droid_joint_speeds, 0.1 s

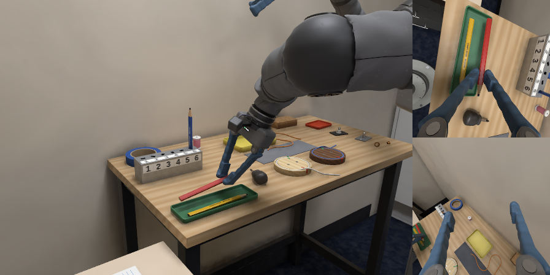R joints -40 72 92 131 -135 110 -15, 386 -538 459, 80 -16 -58, -11 -99 13, 124. L joints 86 -2 -108 95 -148 87 -61, 495 -139 57, 43 -8 -90, 55 -77 33, 11. Camera 553 630 428, -1 -94 -33, -100 1 0

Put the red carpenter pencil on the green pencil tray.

[0.00, 0.00, 0.00, 0.00, 0.00, 0.00, 0.00, 0.00, 0.00, 0.01, -0.01, 0.02, -0.01, 0.00, 0.01, 1.00]
